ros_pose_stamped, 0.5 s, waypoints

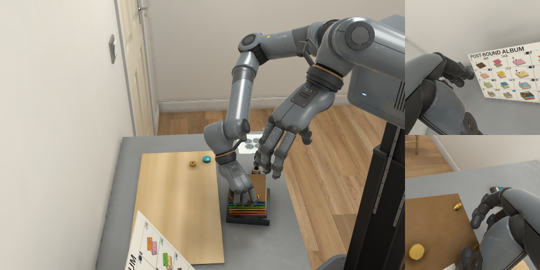R 443 -222 935, -2 -1 -100, 15 99 -1, 17, tips 22 23 105, 26 69 109, 6 44 75, -13 40 67. L 599 61 1369, 0 0 -100, -100 0 0, 96, tips 17 13 122, 29 -106 123, 6 -107 125, -18 -107 121. Base. Camera 1103 478 1858, -49 -66 -58, -79 61 -3
right_pose: {position: {x: 0.4430, y: -0.2216, z: 0.9348}, orientation: {x: -0.074, y: -0.997, z: 0.005, w: 0.008}}
right_gripper: {position: 0.0172}
right_thumb: {thumb_x: 0.0217, thumb_y: 0.0229, thumb_z: 0.1054}
right_index: {index_x: 0.0260, index_y: 0.0693, index_z: 0.1088}
right_middle: {middle_x: 0.0056, middle_y: 0.0439, middle_z: 0.0749}
right_ring: {ring_x: -0.0131, ring_y: 0.0401, ring_z: 0.0668}
left_pose: {position: {x: 0.5992, y: 0.0606, z: 1.3692}, orientation: {x: -0.707, y: 0.707, z: -0.001, w: 0.001}}
left_gripper: {position: 0.0960}
left_thumb: {thumb_x: 0.0169, thumb_y: 0.0126, thumb_z: 0.1220}
left_index: {index_x: 0.0291, index_y: -0.1060, index_z: 0.1235}
left_middle: {middle_x: 0.0056, middle_y: -0.1069, middle_z: 0.1246}
left_ring: {ring_x: -0.0180, ring_y: -0.1070, ring_z: 0.1210}
base: {forward: 0.0000, left: 0.0000, turn_left: 0.000}

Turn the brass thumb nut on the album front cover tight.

right_pose: {position: {x: 0.4495, y: -0.2220, z: 0.9309}, orientation: {x: -0.013, y: -1.000, z: -0.001, w: 0.009}}
right_gripper: {position: 0.0042}
right_thumb: {thumb_x: 0.0180, thumb_y: 0.0265, thumb_z: 0.1065}
right_index: {index_x: 0.0258, index_y: 0.0641, index_z: 0.1070}
right_middle: {middle_x: 0.0056, middle_y: 0.0439, middle_z: 0.0719}
right_ring: {ring_x: -0.0131, ring_y: 0.0401, ring_z: 0.0638}
left_pose: {position: {x: 0.6032, y: 0.0603, z: 1.3676}, orientation: {x: -0.707, y: 0.707, z: 0.000, w: 0.000}}
base: {forward: 0.0002, left: 0.0000, turn_left: 0.000}
